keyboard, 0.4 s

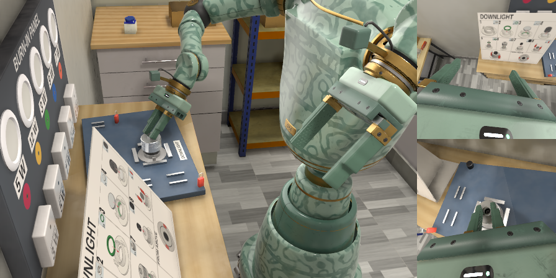R -137 630 915, -51 71 -48, -68 0 73, 19. L 149 321 420, -61 74 -27, -12 25 96, 110. Base. Camera 722, 2 58 82, 100 -3 0

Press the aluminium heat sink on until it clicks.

R> a1 f16 x5
